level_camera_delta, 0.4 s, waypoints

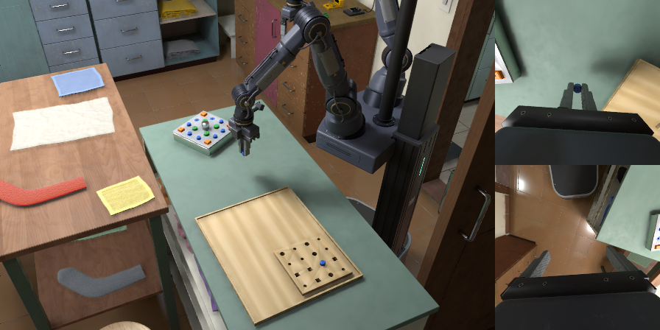R 186 849 1891, 0 100 0, -67 0 -74, 110. L -17 1047 1351, 1 100 0, 69 -1 -72, 15. Base. Camera 1157, 0 64 77, 100 1 0

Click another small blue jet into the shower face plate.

R500500500 L414500628500488500486 B500500500
